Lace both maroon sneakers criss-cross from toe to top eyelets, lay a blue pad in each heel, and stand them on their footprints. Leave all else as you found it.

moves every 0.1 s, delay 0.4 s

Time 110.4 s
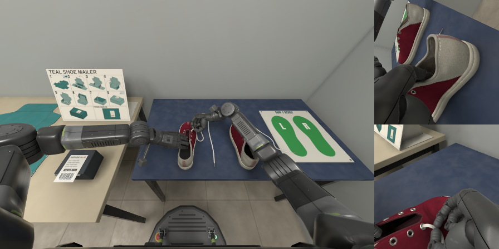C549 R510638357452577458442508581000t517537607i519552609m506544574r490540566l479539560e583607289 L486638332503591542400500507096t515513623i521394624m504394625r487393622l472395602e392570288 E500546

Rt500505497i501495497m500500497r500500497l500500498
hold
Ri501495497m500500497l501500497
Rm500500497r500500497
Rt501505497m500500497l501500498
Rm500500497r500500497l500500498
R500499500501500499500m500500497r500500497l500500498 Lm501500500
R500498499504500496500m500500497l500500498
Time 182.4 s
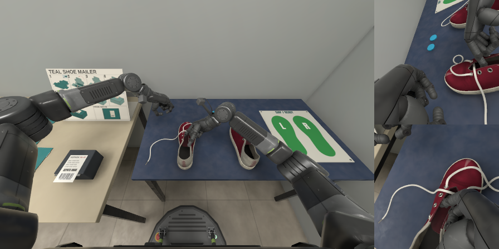C549 R501626334440558445480556580072t515488623i515605624m506543574r490540567l479539560e594601289 L472614363504600493413500451005t517468607i518438608m506456574r490460566l479461559e401556297 E500546

R498495501498494480500
R498496500498494480500
R497497500499494480500i499501499
R497497499499493481500
R496497499499493481500i499502499e471477518
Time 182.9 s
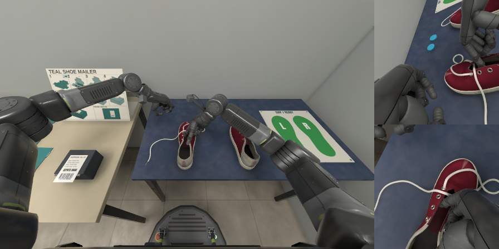C549 R501626335457568441489561578072t515488623i516605624m506543575r490540567l479539560e588596296 L472614363504600493413500451005t517468607i518438608m506456574r490460566l479461559e401556296 E500546

R496497499498494481500e471473518
R496497499498494482500i500505498e472470516
R497497500499495484500i500505498e475472513
R498495499500496487500
R498494499500497491500i500505498e483483506
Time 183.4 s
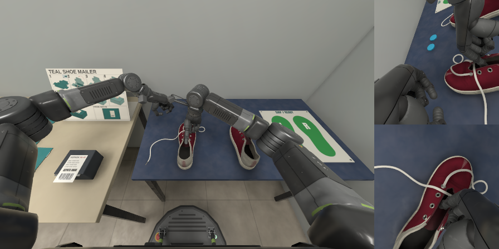C549 R500625335488576436502564577071t515488623i515603625m506543575r490540567l479539560e575586305 L472614363504600493413500451005t517468607i518438608m506456574r490460566l479461559e401556296 E500546

R499494499i500503499e489489504
Ri500501500
R501499499500500500500
hold
hold
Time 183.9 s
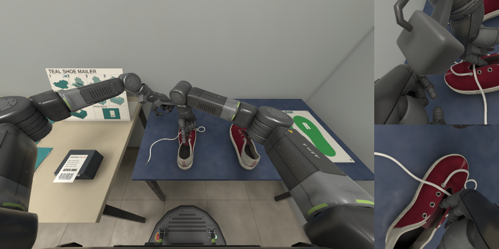C549 R500624335511576435511564576072t515488623i515605624m506543575r490540567l479539560e564574311 L472614363505600493413500451005t517468607i518438608m506456574r490460566l479461559e401556296 E500546

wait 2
R500492498e500491502 L494499500
R499485498t500503501i500497501e500482504 L487499500
R499480499500499501500t500508502i500492502e500475505 L484499500
R499480500501498501500t500511501i500487501e502477503 L487499500
R503484504503493503500t500511500i500485497e508484501 L493498500
R508490508505489506500t500509498i500488493
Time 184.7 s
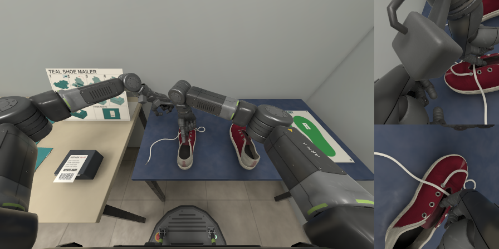C549 R499623335511575435511564576072t515488623i515606624m506543575r490540567l479539560e563572311 L472614363504600493413500452005t517468607i518438608m506456574r490460566l479461559e400556296 E500546

R512495511507486508500t499509494i500489486
R512497512508485509500t500512486i501489485
R512498513508484509500t501511484i502490490
R512498513507484509500t501510488i502490496
R513498513508484509500t501511494i501490499
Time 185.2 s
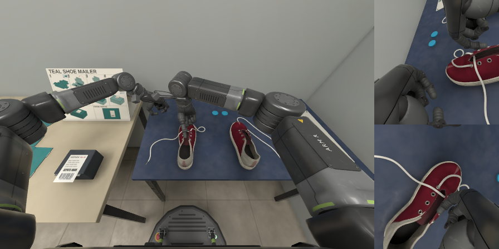C549 R500615337513578439502561579049t516501624i515587622m506543575r490540567l479539560e566562313 L466614363505600493413501451005t517468607i518438608m506456574r490460566l479461559e398557294 E500546

R513498512508484509500t501510498i501488500
R513498513508484509500t501511499i501490500
R512498513507484509500i501495500
R513499512507484509500t500505500i500497500
R513498512508484509500t500506500
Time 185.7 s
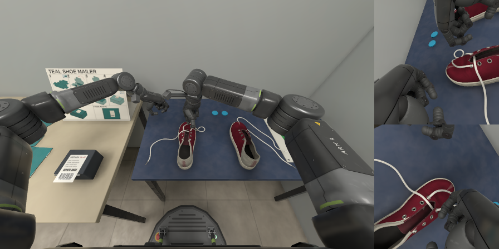C549 R506614344515587454471549582023t516519607i517570608m506543575r490540567l479539560e577564311 L466614363505600493413500451005t517468607i518438608m506456574r490460566l479461559e398557294 E500546

R513498512508484508500t500496500i501496499m500500499r500500499l500500499
R513499513508484508500t500498500i500499500l501500500
R513499513508484509500t500502500
R513499513508485509500t500503499i500499499
R513498512507485509500t500501500i500501500m500500501
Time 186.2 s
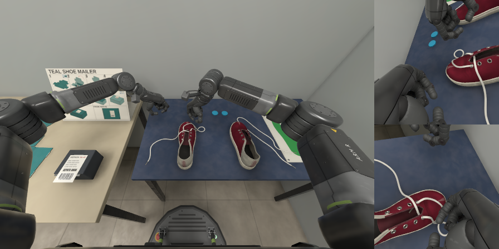C549 R511614352511595470442531575006t517531606i518561608m506543575r490540567l479539560e587567307 L466614363505600493413500451005t517468607i518438608m506456574r490460566l479461559e398557294 E500546

R512498512507485508500t501500500i500500499
R510499510506487507500t500502499i500498499m500500499r500500499l500500499
R508499507505490505500t500502500i500500501m500501500r500500501l499500500 L500499499
R505499504503493504500i500499500r500500499
R504499503502496503500t500501501i500501501m500500501r500500501l500500501
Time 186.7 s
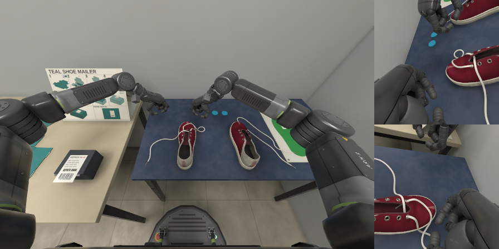C549 R517614360503599484420512559005t517532606i518559607m506543574r490540566l479539559e595571303 L466614363505600493413500451005t517468607i518438608m506456574r490460566l479461559e398557294 E500546

R502499501501498501500
R501499500501499500500
hold
hold
hold
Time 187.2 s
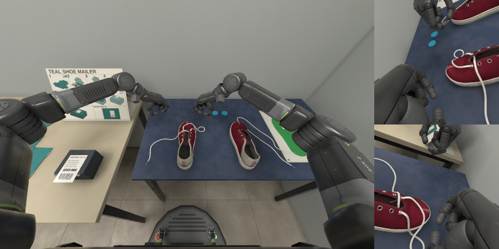C549 R520614364496600492411500546003t517533606i518559608m506544574r490540566l478539559e596574302 L466614363504600493413500451005t517468607i518438608m506456574r490460566l479461559e398557294 E500546

L507502499496501498500
L515505500493502495500e515507510
L523509501489504492500e524513514
L527510501487505490500
L530511501485505489500
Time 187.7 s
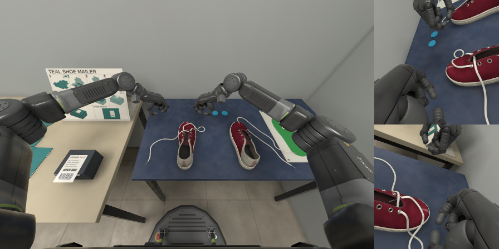C549 R520614364496600492411500545003t517534607i518560608m506543574r490540567l479539560e596574302 L466614363505600492413500451005t517468607i518438608m506456574r490460566l479461559e398557294 E500546

L530512501485505489500
L531512501485505489500
L530513501486505489500
L525513499489504491500
L520514497491503493500
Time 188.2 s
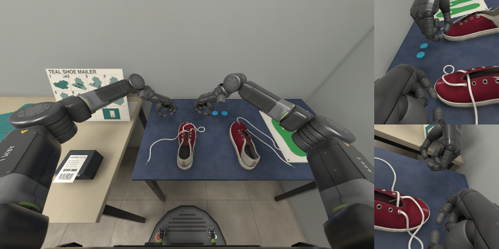C549 R520614364496600492411500545003t517534607i518560608m506543574r490540567l479539560e596574302 L479619364519594471410505457005t517468607i518438608m506456574r490460566l479461559e410564301 E500546

L517515496493503495500
L515518493495502496500
L512522490
L506522490499500500500
L503517492
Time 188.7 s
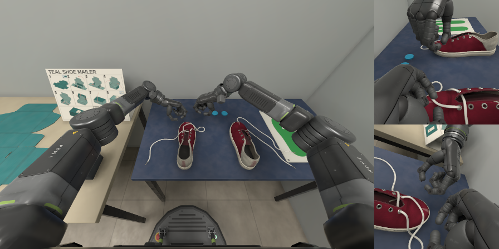C549 R520614364496600492411500545003t517534607i518560608m506543574r490540567l479539560e596574302 L492626363530582451408511463005t517468607i518438608m506456574r490460566l479461559e433574307 E500546

L501509495
hold
hold
hold
Lt500495500i500505500
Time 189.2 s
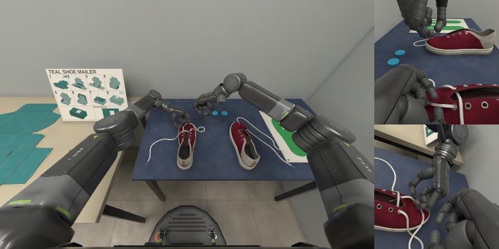C549 R520614364496600492411500545003t517534607i518560608m506543574r490540567l479539560e596574302 L497636360531579447408512464005t517468607i518438608m506456574r490460566l479461559e446580307 E500546

hold
hold
Li501505500
Li501505500
Lt501499500i501505500
Lt500498500i500505500
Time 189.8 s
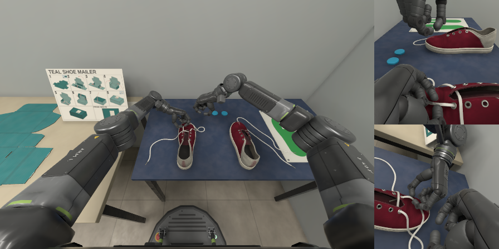C549 R520614364496600492411500545003t517534607i518560608m506543574r490540567l479539560e596574302 L497636360531579447408512464000t517464607i518442608m506457574r490460566l479461559e446580307 E500546

Lt500496500i500505499
Lt500495499i501505498
Lt500494499i501504498
Lt500498498i500503498
Lt501495496i501505496m500500498r500500498l500500498
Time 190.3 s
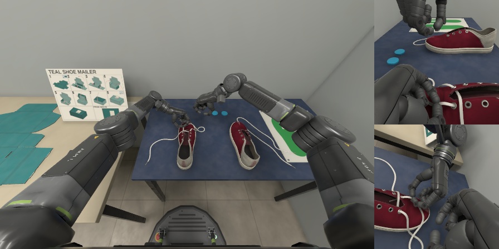C549 R520614364496600492411500545003t517534607i518560608m506543574r490540567l479539560e596574302 L497636360531579447408512464000t517462607i519448609m506457574r490460566l479461559e446580307 E500546

Li501506496m500500497r500500497l501500497
Lm500500497
Lm500500497r500500497l501499497
Lm500500497r500500497
Lm500500497l500500498
Lm500500497r500499497l500499498
Lm500500497
Lm500500497
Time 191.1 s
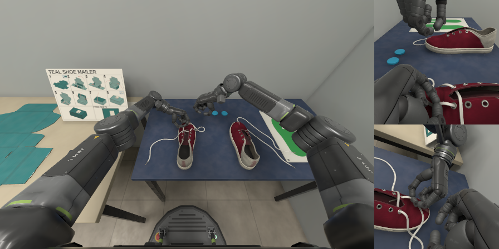C549 R520614364496600492411500545003t517534607i518560608m506543574r490540567l479539560e596574302 L497636360531579447408512464000t518462607i519449608m506456570r490460562l479461556e446580307 E500546

L499498497m500499498r500499498l500499499
hold
L499499497r500499499
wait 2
L499497498504499503500
L498496497508499506500e458493499
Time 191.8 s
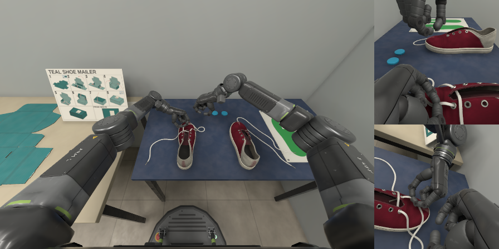C549 R520614364496600492411500545003t517534607i518560608m506543574r490540567l479539560e596574302 L497636360531579448408512464000t518462607i519449608m506456565r490458558l478459552e445580307 E500546

L496495496512498509500e453487498
L496495496514497511500
L497494496516497512500
L498494496517496512500
L498494496516493511500
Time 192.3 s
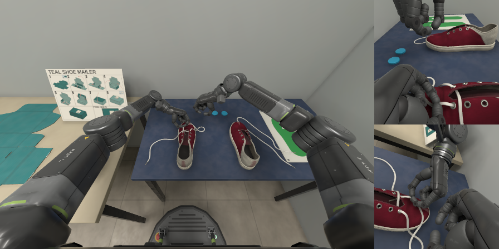C549 R520614364496600492411500545003t517534607i518560608m506543574r490540567l479539560e596574301 L496636360528583452407510464000t518462607i519449608m506455565r490458558l478459552e436579306 E500546

L497495496514490510500
L497496495512487509500
L497496495511484508500e491464501
L498496496510483507500
L498496496510483507500e503464502
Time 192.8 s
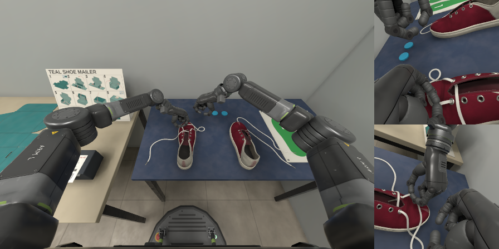C549 R520614364496600492411500545003t517534607i518560608m506543574r490540567l479539560e596574302 L494635360512596476409501458000t518462607i519449608m506455565r490458558l478459552e419570304 E500546

L499496495508485506500e503480501
L499497495507488504500
L501499496505492502500
L502501497503496501500
L503501497
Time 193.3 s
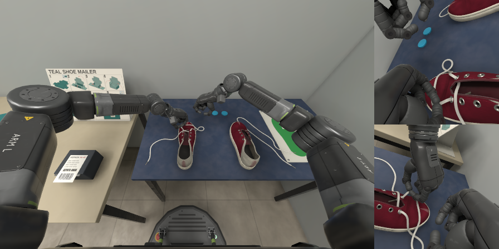C549 R520614364496600492411500545003t517534607i518560608m506543574r490540567l479539560e596574302 L492633359501600497423498436000t518462607i519449608m506455565r490458558l478459552e415552304 E500546

hold
hold
hold
hold
hold
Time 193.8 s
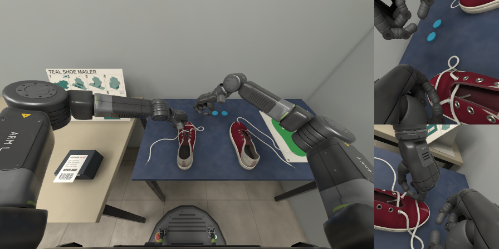C549 R520614364496600492411500545003t517534607i518560608m506543574r490540567l479539560e596574302 L493634357497600504431500427000t518462607i519449608m506455565r490458558l478459552e415551304 E500546

L500500500
hold
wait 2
L501500498500498500500
L502501497500496500500
L503502496500496500500
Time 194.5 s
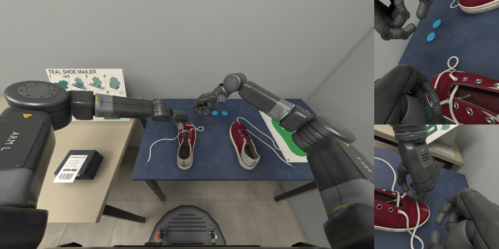C549 R520614364496600492411500545003t517534607i518560608m506543574r490540567l479539560e596574302 L493634357497600504431500428000t518462607i519449608m506455565r490458558l478459552e415552304 E500546

L502502496500496501500
Lt500497498i500501498m500500502r500500502l501501501
L501500499500499500500t500502499i500495499m500502504r500501504l500501502
Lt500506500i499490500m500501508r500503505l500501504
Lt500507500i499490500r500503504l500501503
Li499494500m500500505r500501503
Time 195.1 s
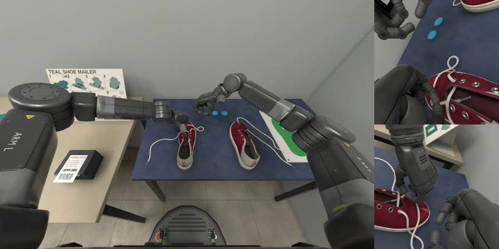C549 R520614364496600492411500545003t517534607i518560608m506543574r490540567l479539560e596574302 L494635356496600503435500424000t518462607i519449608m506455565r490458558l478459552e416553305 E500546

Lt500502500m500500502r500500502l500500502
Ll500500502
L499497499r500499501
L497491501500502500500r500499501l500500501
L494484504500504500500r500499501l500500501
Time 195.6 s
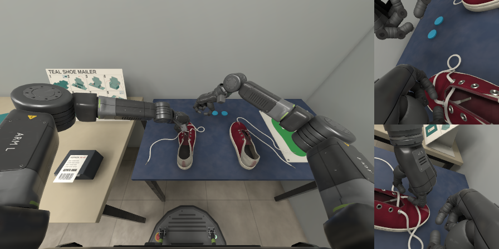C549 R520614364496600492411500545003t517534607i518560608m506543574r490540567l479539560e596574302 L494635356496600503436500424005t517468606i518438608m506457573r490461563l478460556e416553305 E500546

L489478506500506499500
L484475507499508498500r500500501l501501501
L475474508496511498500
L468474510495514497500
L464475510494515496500
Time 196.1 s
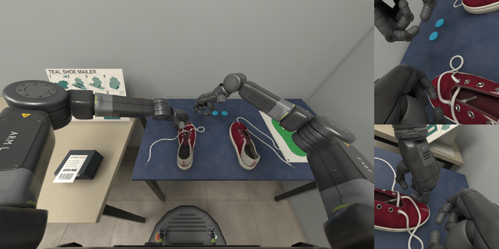C549 R520614364496600492411500545003t517534607i518560608m506543574r490540567l479539560e596574302 L493631358496600503433500426005t517468606i518438608m506457574r490460565l478460559e415551304 E500546

L465476508494515495500
L472480505495513496500
L480484504497510497500
L490491502499506499500
hold
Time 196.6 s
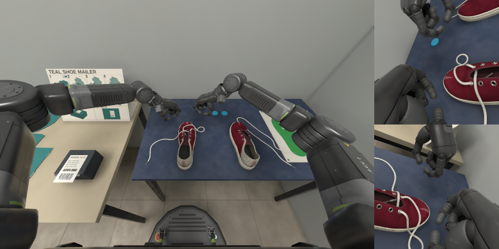C549 R520614364496600492411500545003t517534607i518560608m506543574r490540567l479539560e596574302 L479619362501600497419499441005t517468606i518438608m506457574r490460566l479461560e405548299 E500546

hold
hold
R498500497500504500500t500498500i499502500
R496501495500509499500
R493503492500514498500
R490504490500517497500i500501500 L500499498
